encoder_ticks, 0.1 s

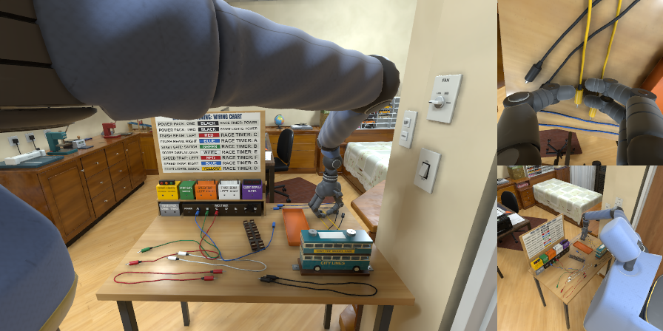R joints 88 59 -123 57 -55 17 -5, 788 -802 6, 7 1 -100, -17 99 0, 14, tips 0 -19 159, 15 17 160, -15 17 160. Torso joints 795. Base. Camera -122 -425 556, 95 -4 -31, -5 -100 -2
3044,2716,652,2701,1426,2239,1996,14,0,-19,159,15,17,160,-15,17,160,795,0,0,2048

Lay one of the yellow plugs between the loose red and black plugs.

3044,2716,652,2701,1426,2239,1996,4,0,-13,159,15,12,160,-15,13,160,795,0,0,2048
